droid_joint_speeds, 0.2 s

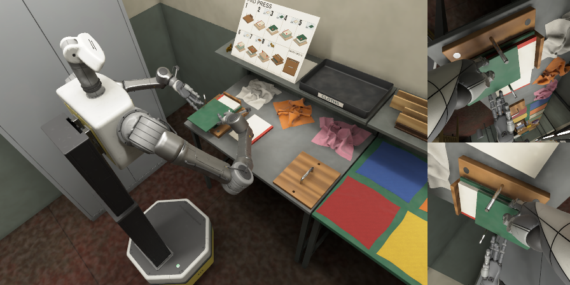R joints 26 39 -47 86 -75 35 -69, 587 -20 966, 30 94 18, 4 18 -98, 21, tips 30 104 101, 28 155 104, 6 128 133, -16 160 101. L joints 19 46 -36 82 -62 49 -87, 591 155 973, 26 -95 18, -5 18 98, 21, tips 30 -105 101, 29 -155 105, 6 -128 133, -16 -164 95. Torso joints 850. Base. Camera -156 -923 2050, 38 53 -76, 70 -70 -14

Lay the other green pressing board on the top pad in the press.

[-0.02, -0.04, 0.01, -0.06, 0.02, 0.01, -0.08, 0.79, 0.000, 0.000, 0.000, 0.000, 0.000, 0.000, 0.000, 0.000, 0.000, 0.000, 0.000, 0.000, -0.02, -0.03, 0.00, -0.06, 0.01, 0.02, -0.07, 0.80, 0.000, 0.000, 0.000, 0.000, 0.000, 0.000, 0.000, 0.000, 0.000, 0.000, 0.000, 0.000, 0.000, 0.000, 0.000, 0.00]
